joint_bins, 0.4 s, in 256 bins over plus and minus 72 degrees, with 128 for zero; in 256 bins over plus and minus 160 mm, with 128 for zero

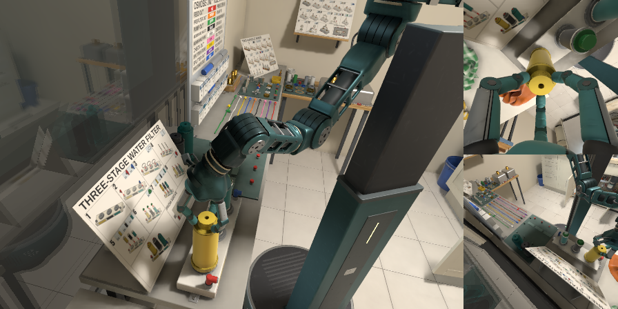R joints -115 46 67 -21 -79 -148, -135 540 202, 0 -1 -100, -15 -99 1, 44, tips 0 -31 152, 26 15 152, -26 15 152. Torso joints 789. Base. Camera -564 665 697, 77 -30 -56, -31 -95 9

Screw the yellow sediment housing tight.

127 128 129 126 128 129 53 128 132 126 122 125 126 133 125 126 128 128 128 128
